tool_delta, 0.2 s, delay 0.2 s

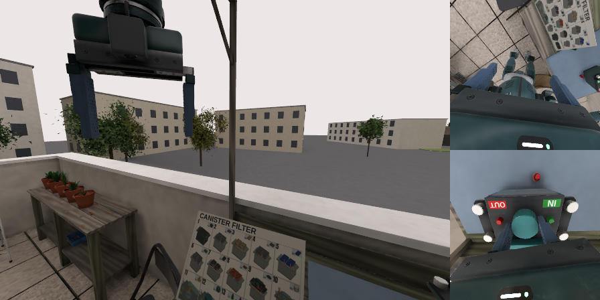R 674 387 270, 0 100 0, -96 0 28, 51. L -113 -1 210, 0 100 0, 96 0 29, 110. Base. Camera 606, 0 14 99, 100 0 0

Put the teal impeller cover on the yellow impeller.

R500500501500500501511 L500500500 B500500500
